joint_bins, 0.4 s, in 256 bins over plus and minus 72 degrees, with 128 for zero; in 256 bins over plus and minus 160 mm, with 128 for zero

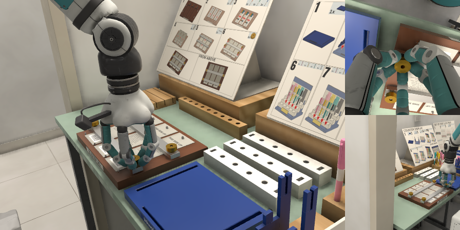R joints 35 18 121 0 41 -86, 422 -251 49, -1 0 -100, 63 78 -1, 19, tips 0 -17 146, 17 -6 146, 11 14 146, -10 14 146, -17 -5 146. Torso joints 571. Base. Camera 205 -822 392, 45 81 -39, 85 -52 -9

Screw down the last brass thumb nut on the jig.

128 128 128 129 128 209 6 128 128 128 128 128 128 128 128 128 128 128 128 128 128 128 128 128 128 128
